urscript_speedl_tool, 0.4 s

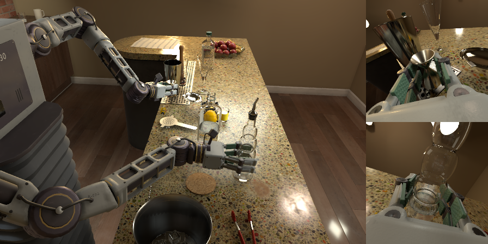R 217 557 681, 100 8 -3, -3 0 -100, 60. L -57 564 1226, 57 26 78, 81 0 -59, 38. Camera 644, 1 53 85, 100 -1 0

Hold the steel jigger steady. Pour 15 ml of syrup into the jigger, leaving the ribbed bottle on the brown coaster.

speedl(in_tool([0.146, 0.000, -0.013, 0.00, 0.00, 0.00]), a=5) # right
rq_move(140) # right
speedl(in_tool([0.000, 0.000, 0.000, 0.00, 0.00, 0.00]), a=5) # left
rq_move(186) # left
